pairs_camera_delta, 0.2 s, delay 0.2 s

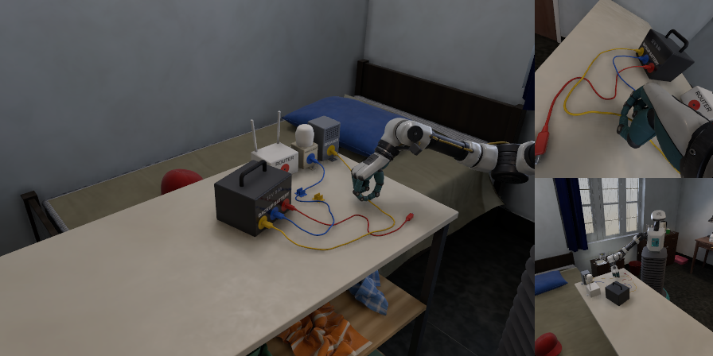R 285 67 1356, -1 95 31, -94 10 -33, 0, tips 17 38 106, 20 52 108, 7 45 64, -10 43 57, -22 41 51. Base. Camera 767, -1 -86 -51

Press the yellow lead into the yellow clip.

position x=-24 y=-3 z=+4 rotation rx=+0.8 ry=+9.2 rz=+5.8 thumb thumb_x=+1 thumb_y=+5 thumb_z=-2 index index_x=+0 index_y=-4 index_z=-2 middle middle_x=+0 middle_y=+0 middle_z=-1 ring ring_x=+0 ring_y=+0 ring_z=+0 little little_x=+0 little_y=+0 little_z=+0
